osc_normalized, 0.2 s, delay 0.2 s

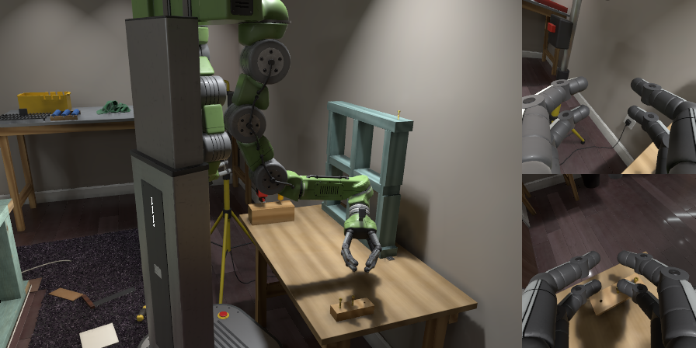R 219 -460 155, -58 -55 -60, -68 74 -1, 18, tips 19 -17 147, 18 17 146, -18 17 146, -18 -17 147. L 316 375 213, 90 43 -6, 42 -84 33, 46, tips 18 31 147, 18 -31 146, -18 -31 146, -18 31 147. Base. Camera -623 -1039 743, 60 73 -31, 77 -64 1

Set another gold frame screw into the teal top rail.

[-0.010, -0.003, -0.109, 0.015, 0.000, -0.009, 0.72, 0.000, 0.000, 0.000, 0.000, 0.000, 0.000, 0.000, 0.000, 0.000, 0.000, 0.000, 0.000, 0.000, 0.000, 0.000, 0.000, 0.000, 0.000, 0.26, 0.000, 0.000, 0.000, 0.000, 0.000, 0.000, 0.000, 0.000, 0.000, 0.000, 0.000, 0.000, 0.000, 0.000, 0.000]
